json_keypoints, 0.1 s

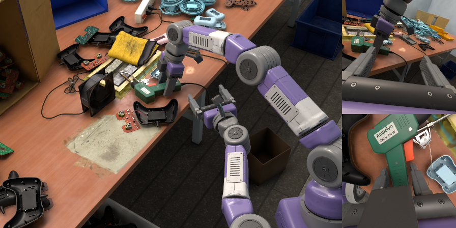R 405 -668 21, 24 4 -97, 23 -97 2, 47. L 295 -520 105, 18 -98 -8, -98 -19 9, 94. Camera 561 485 1043, -11 -70 -70, -99 15 0
{"right": {"points": [376.5, -672.6, 138.0, 397.0, -635.5, 20.8, 412.5, -700.6, 22.1]}, "left": {"points": [272.9, -402.2, 114.3, 239.2, -530.7, 110.2, 350.7, -509.0, 100.2]}}

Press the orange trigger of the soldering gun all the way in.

{"right": {"points": [376.5, -672.5, 144.1, 396.9, -635.5, 26.9, 412.5, -700.6, 28.2]}}
